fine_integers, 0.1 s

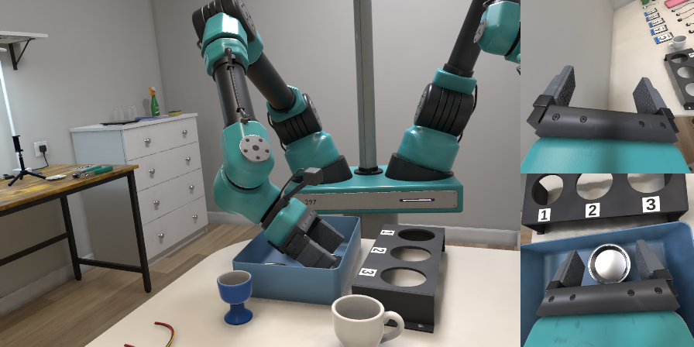R 650 -72 43, 7 79 -61, 100 -10 0, 82. L 509 318 322, 98 -7 -17, -16 -82 -56, 94. Camera 1321 -6 328, -95 -24 -21, -23 97 -9
64964,-7206,4340,-17692,-16039,-8603,8200,50914,31820,32223,-20573,7168,-17647,9400

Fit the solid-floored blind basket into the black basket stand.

64964,-7206,4340,-17696,-16043,-8602,6500,50913,31817,32222,-20572,7169,-17647,9400
